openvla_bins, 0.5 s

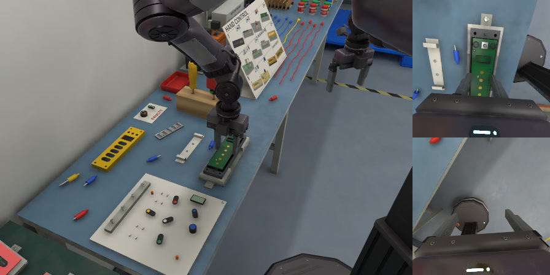R 451 -172 1091, 1 78 63, 94 -21 25, 110. L 61 30 1018, 0 78 62, 90 27 -34, 45. Base. Camera 1493, -1 -78 -63

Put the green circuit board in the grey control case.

128 128 128 128 128 128 255 128 131 130 128 128 127 138 128 128 128
